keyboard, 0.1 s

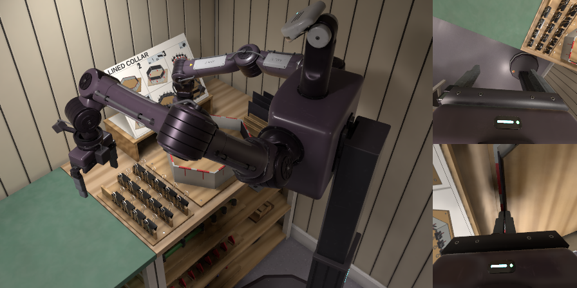R -125 1207 1478, 0 100 0, 72 0 -70, 2. L -305 846 818, 0 100 0, 49 0 87, 110. Base. Camera 1313, 0 67 75, 100 0 0

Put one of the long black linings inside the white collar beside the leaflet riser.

R> z20
